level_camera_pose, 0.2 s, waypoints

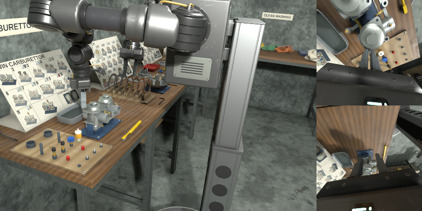R -119 379 1249, -8 94 -33, 97 0 -23, 36. L -281 440 984, 0 100 0, 41 0 -91, 8. Base. Camera 1428, 3 40 92, 100 -6 0
R470595562492594467597500477036 L430610496500600500541500409008 B500500500

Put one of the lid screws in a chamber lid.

R470595562493594467598500478036 L430612496500600500541500409000
